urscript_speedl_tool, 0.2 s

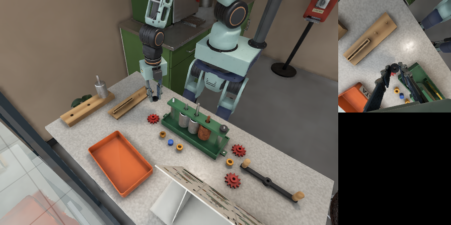R -52 567 607, 0 100 0, 90 0 44, 28. Base. Camera 671, 2 75 67, 100 -2 0

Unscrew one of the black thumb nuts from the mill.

speedl(in_tool([0.059, -0.034, 0.204, 0.01, 0.00, 1.88]), a=5)
rq_move(221)
set_base([0.000, 0.000, 0.00])
